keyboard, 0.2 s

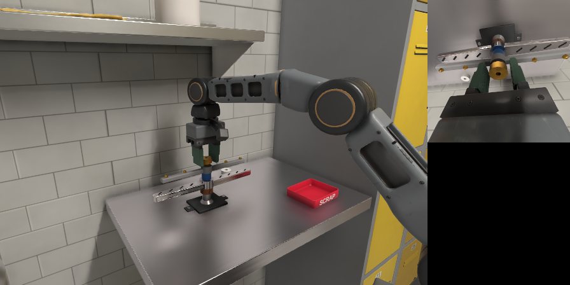R -23 259 708, 0 100 0, -81 0 -59, 41. Base. Camera 400, 0 29 96, 100 1 0

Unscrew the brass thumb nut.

> d1 e24
